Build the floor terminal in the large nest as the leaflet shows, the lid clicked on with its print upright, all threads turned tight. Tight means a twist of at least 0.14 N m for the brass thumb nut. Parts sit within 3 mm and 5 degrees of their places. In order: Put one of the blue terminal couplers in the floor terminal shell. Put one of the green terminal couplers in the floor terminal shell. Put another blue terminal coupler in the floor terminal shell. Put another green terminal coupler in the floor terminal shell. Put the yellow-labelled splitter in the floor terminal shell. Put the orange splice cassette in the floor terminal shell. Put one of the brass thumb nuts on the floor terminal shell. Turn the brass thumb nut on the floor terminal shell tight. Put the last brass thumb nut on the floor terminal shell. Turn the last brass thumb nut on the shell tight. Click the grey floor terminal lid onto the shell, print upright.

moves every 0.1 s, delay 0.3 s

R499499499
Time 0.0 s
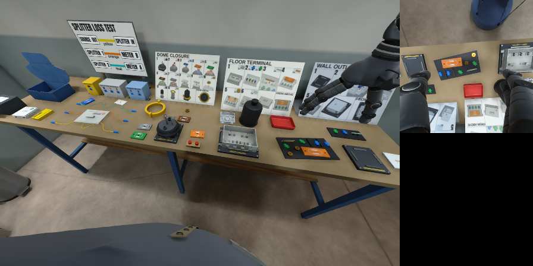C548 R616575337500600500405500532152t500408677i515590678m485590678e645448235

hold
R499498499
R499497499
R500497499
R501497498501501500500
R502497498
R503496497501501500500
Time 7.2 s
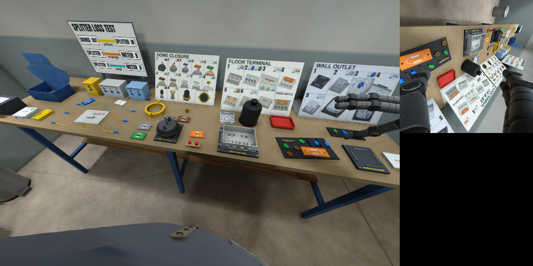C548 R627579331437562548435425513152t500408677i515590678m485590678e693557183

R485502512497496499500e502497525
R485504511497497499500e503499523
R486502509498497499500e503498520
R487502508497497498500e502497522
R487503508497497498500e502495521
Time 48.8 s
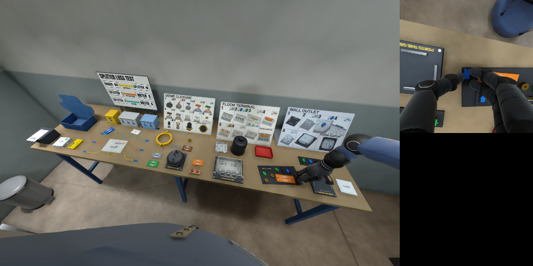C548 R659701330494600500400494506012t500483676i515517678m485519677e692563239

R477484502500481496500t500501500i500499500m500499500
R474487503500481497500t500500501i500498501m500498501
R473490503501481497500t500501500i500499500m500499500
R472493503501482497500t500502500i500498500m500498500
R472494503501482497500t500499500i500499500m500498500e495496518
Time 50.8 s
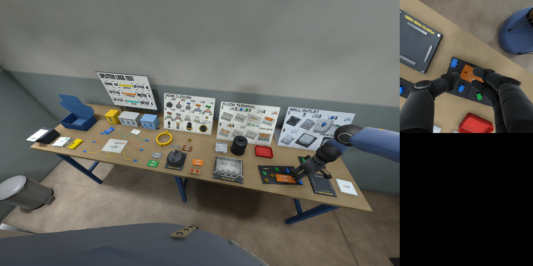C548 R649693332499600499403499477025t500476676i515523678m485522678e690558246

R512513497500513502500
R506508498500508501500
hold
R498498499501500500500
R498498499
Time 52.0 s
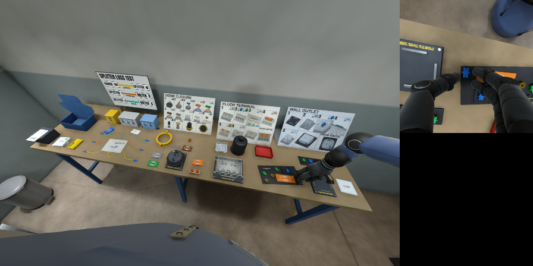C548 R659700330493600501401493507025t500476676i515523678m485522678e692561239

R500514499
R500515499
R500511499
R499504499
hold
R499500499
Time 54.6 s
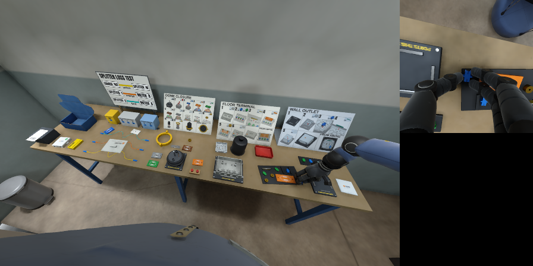C548 R659704330493600501401493507014t500482676i515519679m485517678e691564240

R486477502499483497500e498486512
R481479503500481496500
R477483502500481496500
R474486503500482497500
R473490503501482497500
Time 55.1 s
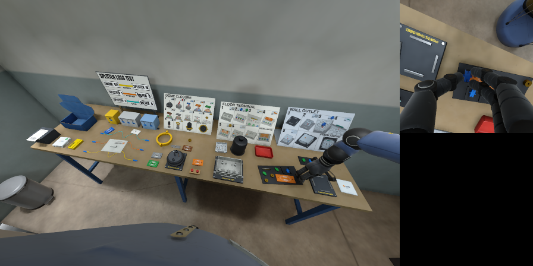C548 R655694331497600500401497485014t500482676i515519679m485517678e692558242

R472492503501481497500
R472493503501481497500
R471495504502482497500
R471496504502482497500e496497517
R471497503502481498500e496496516
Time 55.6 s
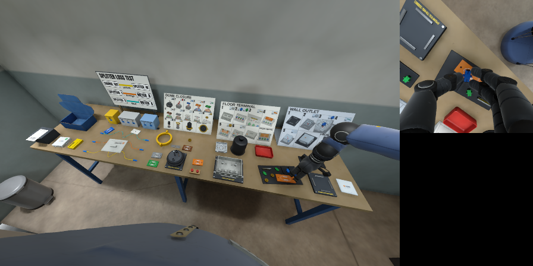C548 R642688333503600502413504452014t500482676i515519679m485517678e690555249

R472498503502482498500
R472499503503482498500
R471498503503482498500
R472498503503481498500
R471498503503481499500
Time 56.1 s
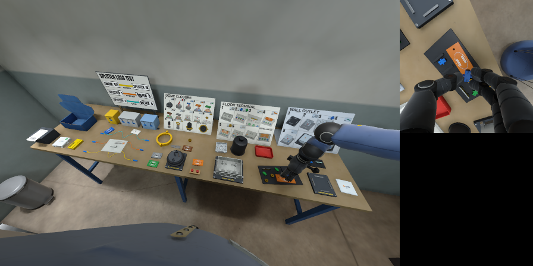C548 R627688335507599507434510425014t500482676i515519679m485517678e687554258

R472498503503482499500
R471498503503482499500e497501511
R472498503504481499500
R472498503504481500500
R472499503503482500500
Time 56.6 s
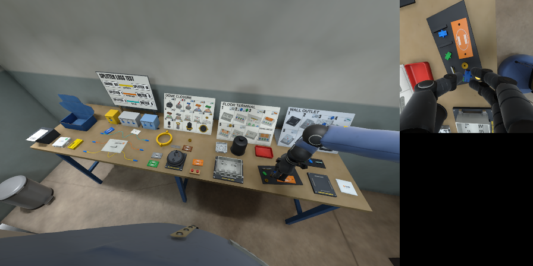C548 R613687337506599515464516408014t500482676i515519679m485517678e684555265

R472499503503482500500
R472498503504481500500e497503504
R472498503504481501500e498502504
R472498503504482501500e498503502
R472498503503482501500e498507502
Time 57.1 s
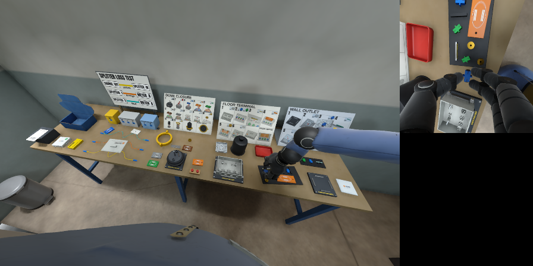C548 R598687340501597522498522403014t500482676i515519679m485517678e682556271

R473497504504481501500e499506500
R473501502503481502500e499507500
R472499503503482502500e500507501
R472498504503482502500e499507502
R472498504504481502500e500506501
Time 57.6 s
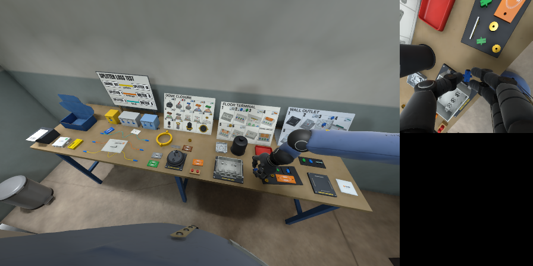C548 R584687342491596527531529409014t500482676i515519679m485517678e679558276

R473499503503481503500e499508500
R473498504503482503500e498504503
R473499504503482503500e496505505
R472499504503481503500
R472499503502481503500
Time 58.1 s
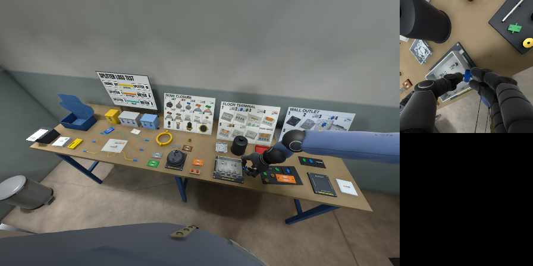C548 R569686344479594527558535427014t500482676i515519679m485517678e677560280

R473499504502482504500
R472500504502482504500
R473500504502481504500
R473501505501481503500e489501517
R473502505501482503500e487500519
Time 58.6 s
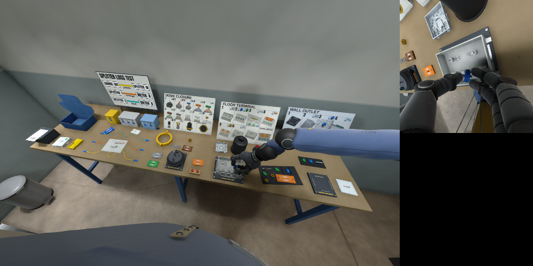C548 R554687347465591522578541452014t500482676i515519679m485517678e674563285

R474504505501483503500
R477507503501488503500
R482509502500495502500
R490506500
R496501500500500500500
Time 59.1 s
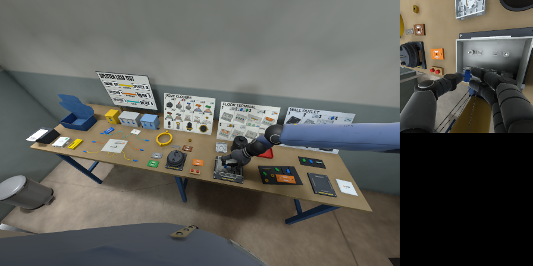C548 R540689349455589510587546481014t500482676i515519679m485517678e667564296

hold
hold
hold
hold
hold
R498506499502498500500
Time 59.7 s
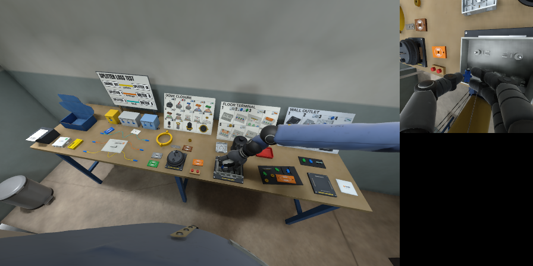C548 R537691350454588509586547482014t500482676i515519679m485517678e664567299

R497512498503496500500
R497514498503496501500
R498512498502497501500
R499509498
R499505499501500500500
hold
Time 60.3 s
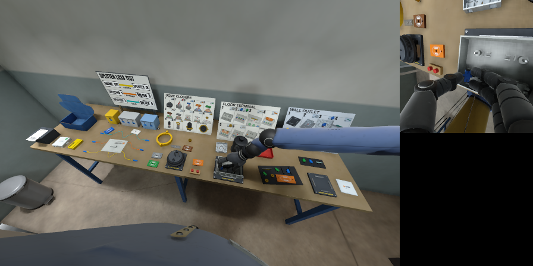C548 R536696349452587510587548488014t500482676i515519679m485517678e663571299

hold
hold
R498499499
hold
R498499499
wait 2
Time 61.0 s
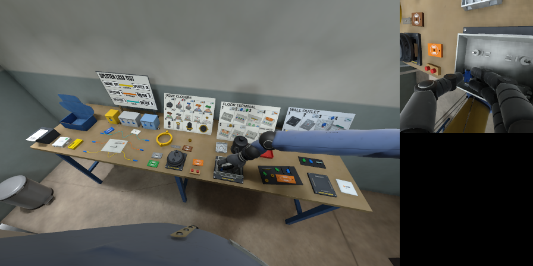C548 R536698349452587511587549489014t500482676i515519679m485517678e663573298

Ri500499500m500499500
Rt500501500i500500501m500499500
Rt500498500i500502500m500502500
Rt500497500i500503500m500503500
Rt500497500
Ri500502500
hold
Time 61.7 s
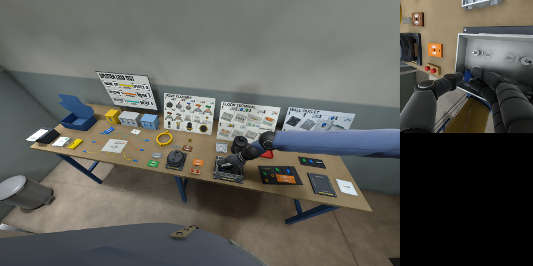C548 R536698349452587511587549489015t500481676i515520679m485517678e663573298

Rt500498501
Rm500502500
Rt500497501
Rt500497500i500502499
hold
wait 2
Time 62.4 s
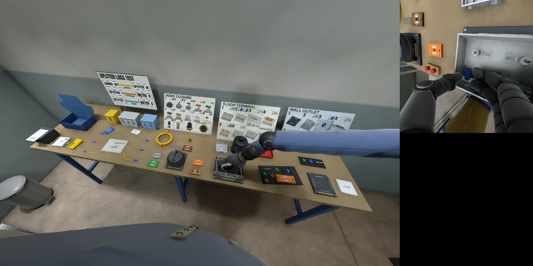C548 R536698349452587511587549489020t500479676i515522678m485520678e663573298

Rt500497501i500501501m500502500
R498500500i500499500
Rt500501500i500498500m500498500
Rt500506498i500495498m500495499
Rt500509497i500492497m500492498
Rt500497502i500500501m500503501
R499497499t500493503i500504502m500507502
R500487499
R501477499500501499500t500495501e505485497
R506475499500506498500e507483494
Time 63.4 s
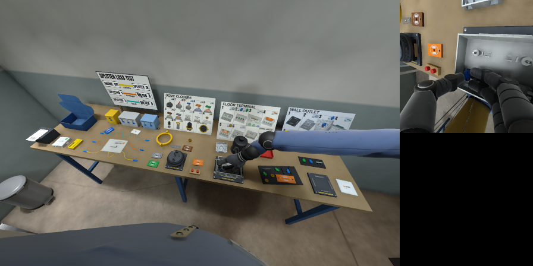C548 R536699349452587510587549489010t500484674i515518676m485515676e663573298

R512478499499513497500t500499500e510484490
R518485499499517497500
R522490500499518496500
R524494500498518496500
R524495501498518496500
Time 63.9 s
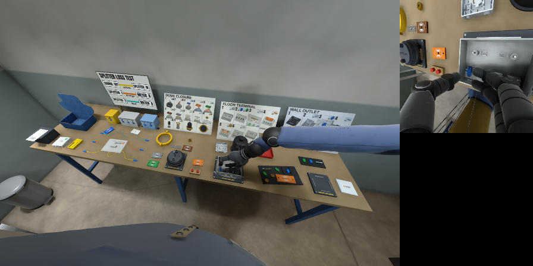C548 R539689349455588514586547481024t500476677i515522678m485522678e666566296

R524496500498518496500
R524496500498519496500
R525497500497519497500e507492491
R524498500497518497500
R524498500497518496500
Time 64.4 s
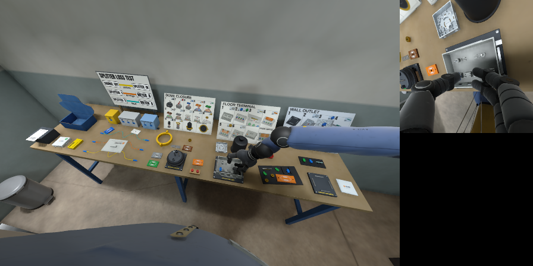C548 R553686350468591525577541451024t500476677i515522678m485522678e671563289

R524499500497518496500
R525498501497518497500
R525498500497519498500
R525498500497519498500
R525499500496518497500e502494499
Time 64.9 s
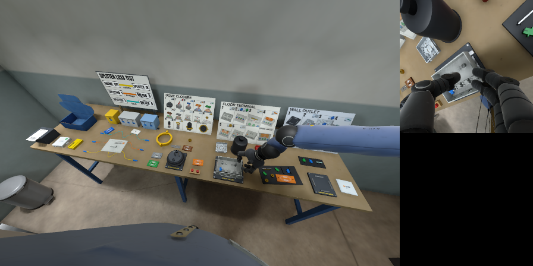C548 R567686350481594528558534426024t500476677i515522678m485522678e674560286

R524499501496518498500e501492499
R524499501496519498500
R525499501496519498500
R525499501496518499500
R525498501496518499500
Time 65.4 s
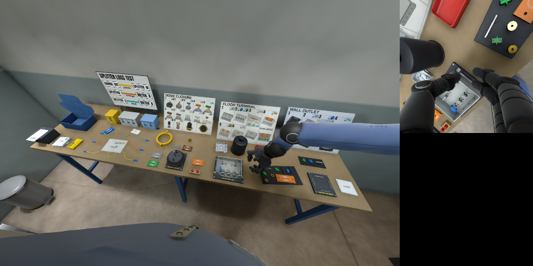C548 R582686350493596526530527408024t500476677i515522678m485522678e675557284

R525498500496518499500
R525498501496518500500
R525498501496519500500
R525499501496518500500e504497495
R525500501496518501500e504497493
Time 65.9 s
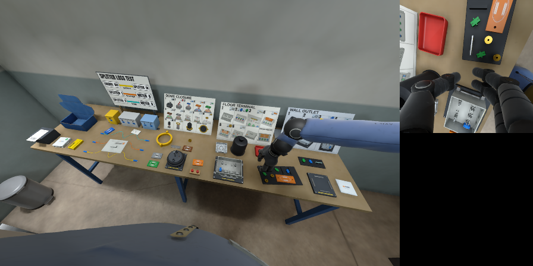C548 R596686351502598520497520402024t500476677i515522678m485522678e676556281

R525501501496518501500
R525501501497519501500
R525503501497519501500
R525504501497518501500
R524507500497518502500
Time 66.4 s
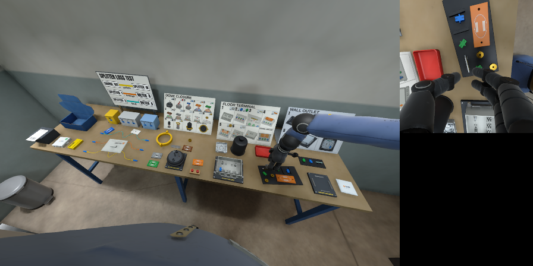C548 R611686351505599511463512408024t500476677i515522678m485522678e678554278

R523510500497518502500
R520513501498518502500e503507494
R516516501498517502500
R511518500498513502500
R506518499499507501500
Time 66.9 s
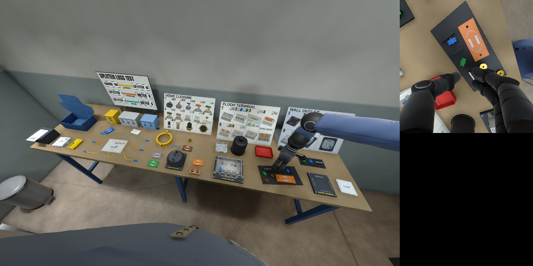C548 R624690352504600504434505425024t500476677i515522678m485522678e681557273

R502510499500503500500
hold
R498498500501500500500
hold
hold
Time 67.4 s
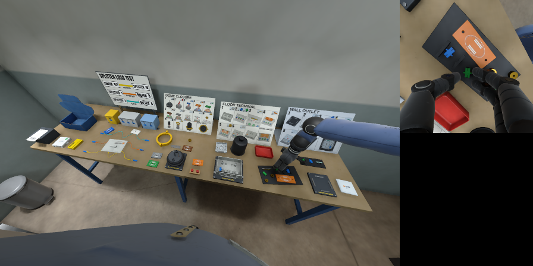C548 R630699352501600500420501440024t500476677i515522678m485522678e681562272

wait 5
R499498499
hold
hold
R498505499
R498512499
R498514499
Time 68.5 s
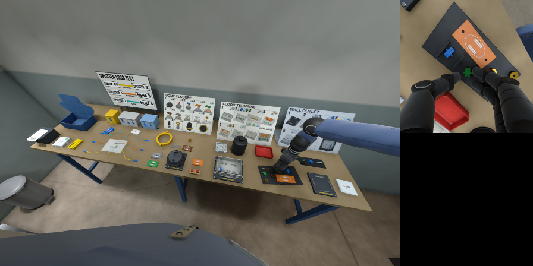C548 R630699352501600501420501440024t500476677i515522678m485522678e681562272

R498510499
R498505499
hold
hold
hold
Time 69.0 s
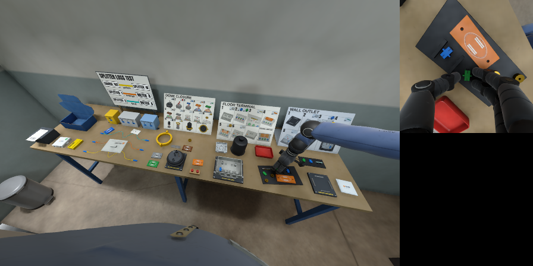C548 R630705352501600501420501440024t500476677i515522678m485522678e680565273

Rt500506500i500495500m500494500
hold
Rt500506500i500494500m500494500
Rt500502499i500499499m500498499
Rt500502499i500498499m500498499
Rt500503499m500498499
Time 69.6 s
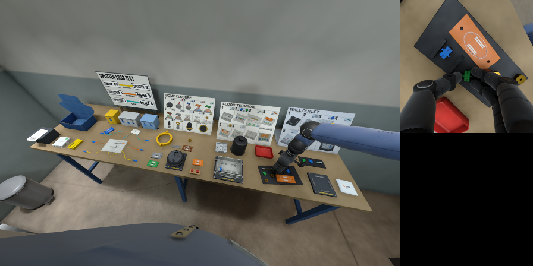C548 R630705352501600501420501440016t500480677i515519678m485519679e680566273

Ri500498500
hold
hold
R500498502500494500500
R502498504500487500500t500501500
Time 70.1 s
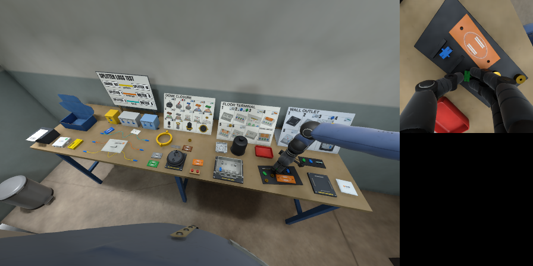C548 R630705352501600501420501440011t500483676i515517678m485516678e680565273

R502499505500484500500e497494507
R502499505500483500500m500498500e497494507
R502499506500483499500e497498506
R502499505500484500500
R502499505500484500500t500501499
